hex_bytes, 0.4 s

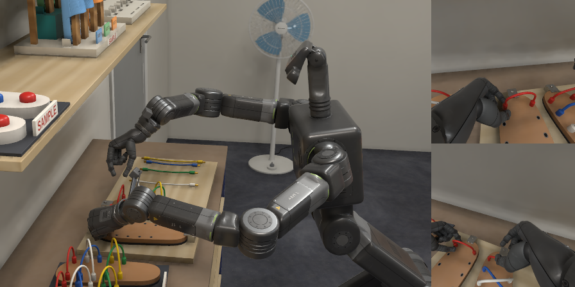R -263 761 1669, -4 88 -47, -99 0 10, 10, tips 15 29 124, 15 64 125, 7 43 75, -10 41 66, -22 39 59. L -279 856 1502, -3 79 61, 100 2 3, 6, tips 15 -31 125, 15 -62 126, 7 -43 74, -10 -40 66, -22 -39 60. Base. Camera 911, 1 37 93, 100 -3 0

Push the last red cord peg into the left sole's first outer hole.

7FC8007FD800800800E6A80080080080080080080080080080080080080080080086D81B77F7ED51C7DBEF8800800800800800800800800800800800800800800800800800800
